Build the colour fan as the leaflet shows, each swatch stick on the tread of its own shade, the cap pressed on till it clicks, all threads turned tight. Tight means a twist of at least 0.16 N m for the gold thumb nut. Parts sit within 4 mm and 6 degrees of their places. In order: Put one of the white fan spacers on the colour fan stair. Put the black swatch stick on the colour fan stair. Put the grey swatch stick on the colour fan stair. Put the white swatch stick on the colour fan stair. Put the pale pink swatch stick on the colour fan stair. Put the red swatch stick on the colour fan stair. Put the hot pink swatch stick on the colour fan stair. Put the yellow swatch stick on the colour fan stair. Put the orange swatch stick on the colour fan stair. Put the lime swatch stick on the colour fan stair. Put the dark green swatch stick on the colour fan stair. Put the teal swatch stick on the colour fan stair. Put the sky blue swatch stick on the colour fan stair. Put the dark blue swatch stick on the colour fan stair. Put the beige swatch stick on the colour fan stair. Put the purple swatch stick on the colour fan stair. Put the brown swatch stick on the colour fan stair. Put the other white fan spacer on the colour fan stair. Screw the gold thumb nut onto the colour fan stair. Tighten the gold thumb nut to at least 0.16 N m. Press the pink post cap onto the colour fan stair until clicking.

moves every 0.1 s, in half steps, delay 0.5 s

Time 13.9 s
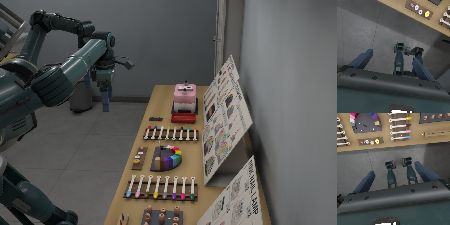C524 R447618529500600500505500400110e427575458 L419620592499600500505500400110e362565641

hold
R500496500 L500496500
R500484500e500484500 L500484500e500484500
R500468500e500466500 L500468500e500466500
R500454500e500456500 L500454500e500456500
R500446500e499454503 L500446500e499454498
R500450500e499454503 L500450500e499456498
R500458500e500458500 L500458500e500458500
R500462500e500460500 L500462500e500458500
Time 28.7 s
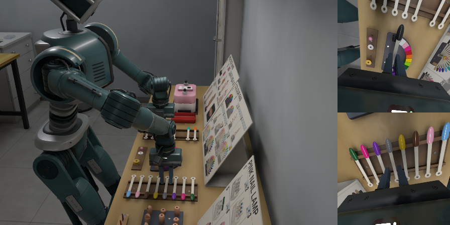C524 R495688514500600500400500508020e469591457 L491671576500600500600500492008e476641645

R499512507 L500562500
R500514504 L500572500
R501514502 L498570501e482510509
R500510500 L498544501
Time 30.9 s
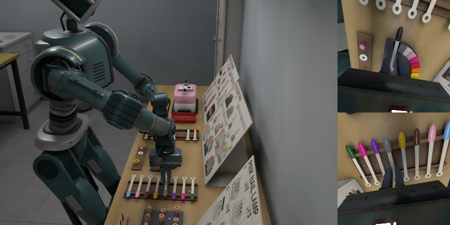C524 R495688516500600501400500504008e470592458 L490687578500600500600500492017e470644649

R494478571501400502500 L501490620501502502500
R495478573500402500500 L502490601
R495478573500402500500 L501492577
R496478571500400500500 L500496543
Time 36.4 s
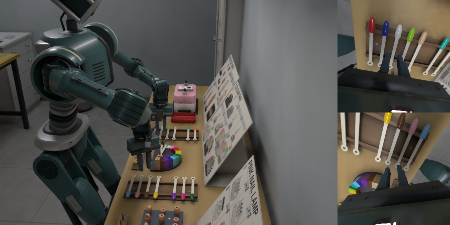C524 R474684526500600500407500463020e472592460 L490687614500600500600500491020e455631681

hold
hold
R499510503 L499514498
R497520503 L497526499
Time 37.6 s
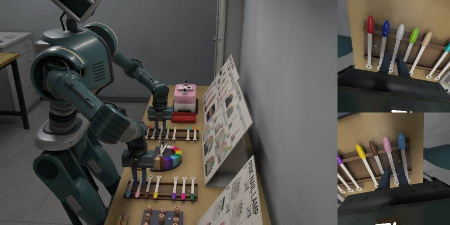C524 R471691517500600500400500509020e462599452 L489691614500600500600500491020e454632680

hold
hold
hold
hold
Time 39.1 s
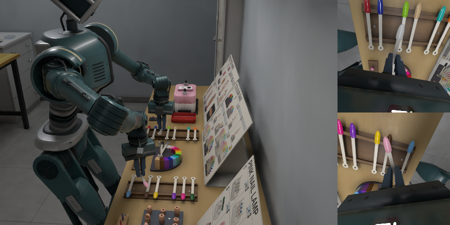C524 R472681517500600500411500454008e462591451 L491677599500600500597500475008e467635669

R506476500498408501500e499478498 L502504488497502499500
R506480500498422501500 L500500500
R504486500498442501500
R502492499500468500500
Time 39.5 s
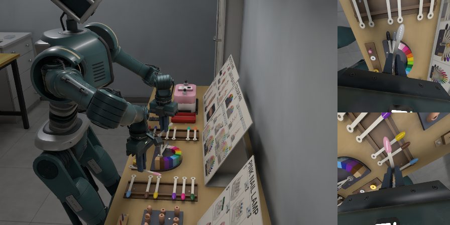C524 R474676516500600500463500407008e462586450 L494670579500600501590500456008e481633650

hold
R500500500
hold
hold
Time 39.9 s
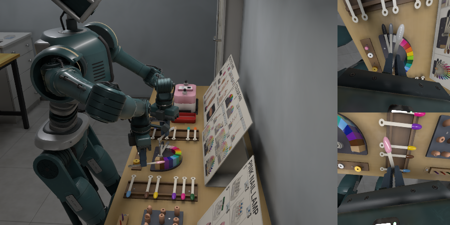C524 R475670516500600500529500404008e461583450 L495671574500600500588500452008e482633647

L500504500
L500508500
L500510500
L500516500
L499536503
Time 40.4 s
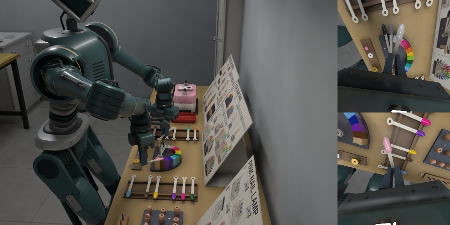C524 R475669516500600500542500409008e461582450 L495671575500600500588500452008e482633647

L499558503
L500566500
L500562500
L500542500502502499500
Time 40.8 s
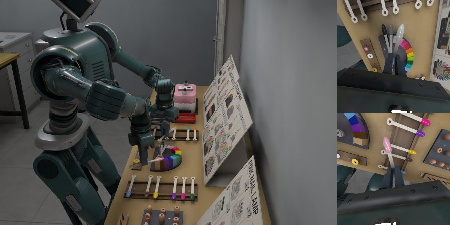C524 R475669516500600500542500409008e461582450 L495673575500600500588500452008e481633647

L500516500502502499510
L500504500500500500509
hold
hold
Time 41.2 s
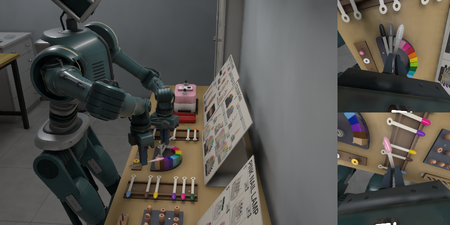C524 R475669516500600500542500409008e461582450 L495683575500600499588500452008e478637648

hold
hold
R511500532500492500500 L498476512500498500500
R525498567500486500500 L492454529500494500503
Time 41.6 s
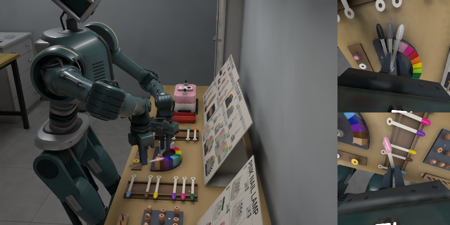C524 R475669516500600500542500409008e461582450 L495689575500600500588500452017e477638647

R535498598500480500500 L485462569500484500500e488484565
R541498617500474500500e587502607 L474482606500476500500e463480599
R543498627501472502500e580504618 L469492620500472500500e443474614
R546498628503474501500e563508617 L468492623501470502500e432462614
R544500625502474499500 L470492622501470502500e427448612
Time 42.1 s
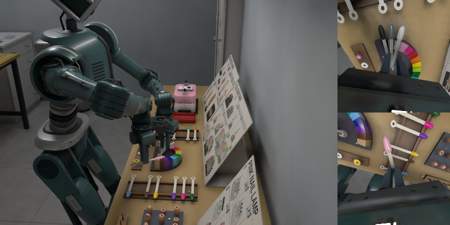C524 R477669521500600500545500411008e464582452 L494685576500600500588500453017e477638648

R544502620502474499500 L470492618500472500500
R537512602502478499500 L474494601500478500500
R527520573502484499500 L481496575500484500500
R515516537 L490498539501490502500
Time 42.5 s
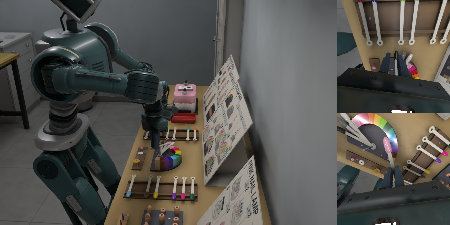C524 R486669546499600499561500421008e482583475 L489681599500600500595499470020e469633667

R506506510 L496500512
hold
hold
hold
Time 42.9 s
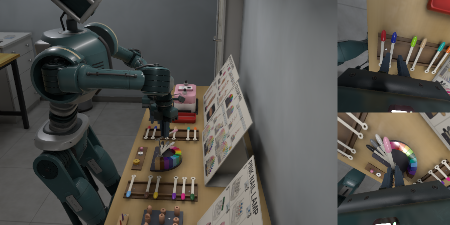C524 R495671570499600500574500433008e490586499 L483680622501600500599499488020e453620689

hold
hold
R501500497
hold
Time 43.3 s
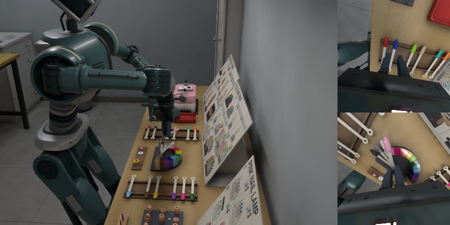C524 R496672573500600500575500434008e491589504 L482679625500600500600500491020e450616693

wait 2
R501502502
R502504504
R499510503
R498518501
R500536500
R500554500500498500500
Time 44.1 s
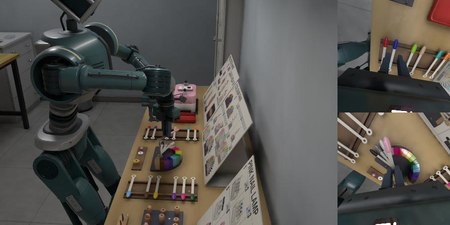C524 R496672572500600500575500434008e491588503 L482679625500600500600500491020e450616692

R500564500
R500560500
R500540500
R502516499500500500510
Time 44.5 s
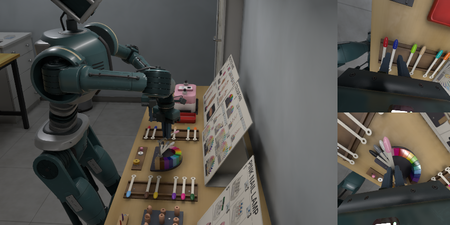C524 R496675573500600500575500434008e491590504 L482679625500600500600500491020e450616692

R500504500500500500509
hold
hold
hold
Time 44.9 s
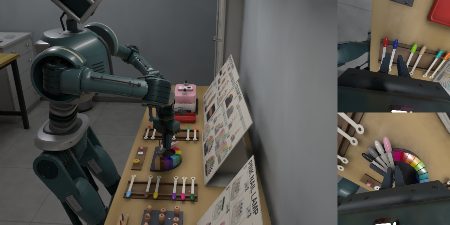C524 R496688573500600500576500435008e491598506 L482679625500600500600500491020e450616692

hold
hold
hold
R501500502
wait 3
R501474493500510500500 L484514483
R503452481500524500503 L469530465
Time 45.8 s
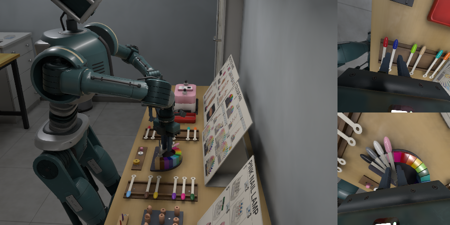C524 R496689573500600500576500435017e490599507 L482679625500600500600500491020e450616692

R510458455500552500500 L460534456
R517476430500580500500 L464532459
R521486418500596500500 L479520474
R521488418500598500500
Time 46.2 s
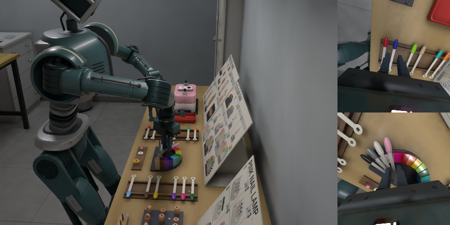C524 R496689573500600500575500434017e490599507 L482680625500600500600500491020e450616692

R521492418500598500500e479490431
R521498418500598500500e475492433
R519506419502598499500e473498438
R519512419502598499500e470506441
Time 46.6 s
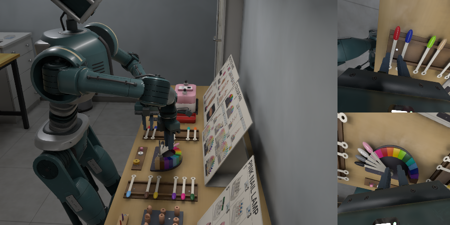C524 R499681562500600500538500407020e490594497 L474687616500600500600500491020e450625688

R521518418500598500500
R520522416500598500500
R519522419500596500500
R520520421500594500500
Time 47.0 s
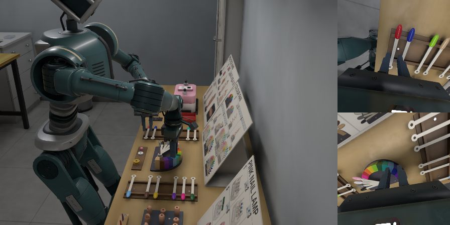C524 R503680544500600500464500407020e485592481 L474687616500600500600500491020e451626687

R516522433500580500500
R512520450500560500500
R507512474500532500500
hold
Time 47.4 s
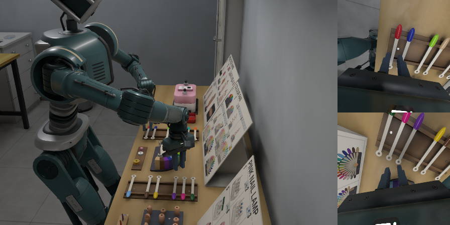C524 R508684526500600500410500455020e478594468 L474687616500600500600500491020e451626687

hold
hold
R501514502 L497514499
R501526502e509506511 L495526498
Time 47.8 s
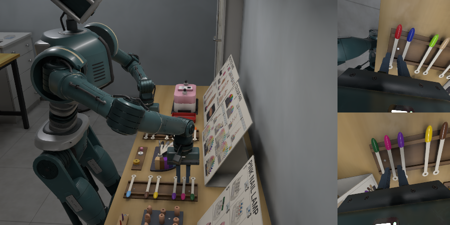C524 R511688513500600500400500508020e472597461 L474687616500600500600500491020e451626687

R501522502e505504507 L496522500
hold
R500502500 L500502500
hold
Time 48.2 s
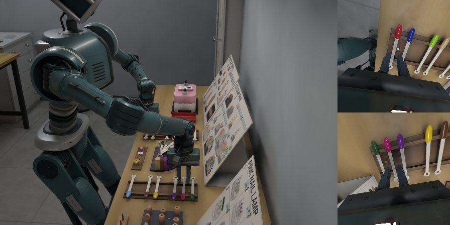C524 R511688513500600500400500509020e471597460 L474687616500600500600500491020e451626687

R500500500500500500480 L500500500500500500480
R500500500
hold
hold
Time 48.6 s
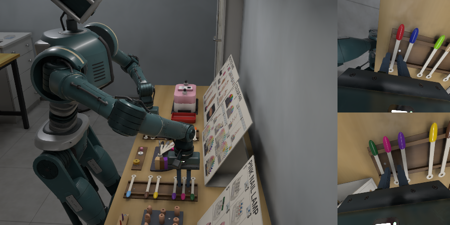C524 R511692513500600500400500509020e472599462 L473691616500600500600500491020e450627686

hold
hold
hold
hold
R497472510500490500500 L503472501500510500500
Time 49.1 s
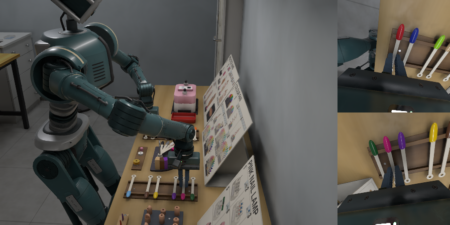C524 R511692513500600500400500509008e472599462 L473691616500600500600500491008e450627686

R495448524500472500500 L507444501500524500500
R489448552500440500500 L516436502500552500500e527466508
R480460579498412501500 L524442505500582500500
R479466593498398501500 L526446507500596500500
R479468593500396500500 L526450505500596500500
R479466591500396500500e536480557 L521456504503580501500
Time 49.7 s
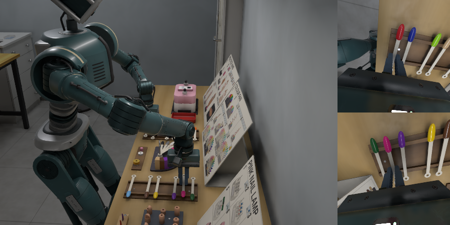C524 R511688515500600500400500503008e472598462 L474687616500600500599500486008e450626687

R477466591498398501500e537474565 L517466504503560501500
R477468593500398500500 L510484503500534500500
R477470593501396502500 L503496501
R479476591501396502500
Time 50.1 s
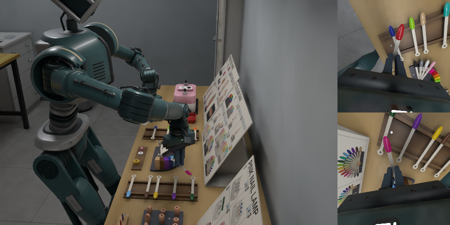C524 R507679531500600500420500441008e478593468 L478674617500600499573499432008e455619689

R479490586500400500500
R483506574500414500500
R487516557500434500500
R493514531500464500500
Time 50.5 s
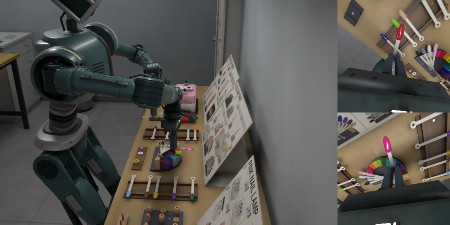C524 R502672551500600500485500401008e486588482 L481668618500600500543500410008e459615689

R497506510
hold
hold
R502502499
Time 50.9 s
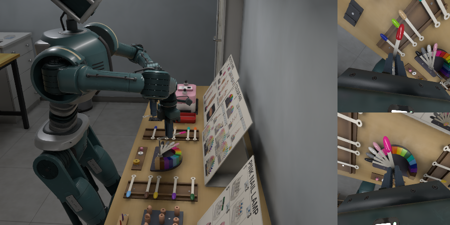C524 R498671569500600500552500414008e490588498 L481668618500600500543500410008e459615689

R502506499
R502510499
R500516500
R500534500
R500554500
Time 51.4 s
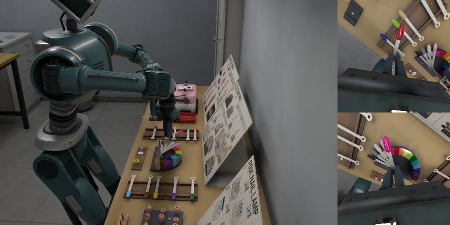C524 R497672571500600500560500420008e491590502 L481668617500600500543500410008e459615689

R500562500
R500558500
R499538498
R500516500500500500510
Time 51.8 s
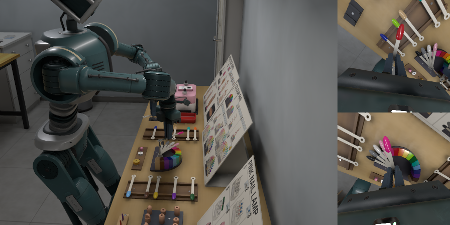C524 R498674571500600500560500420008e491591502 L481668618500600500543500410008e459615689

R500504500499500498509
hold
hold
hold
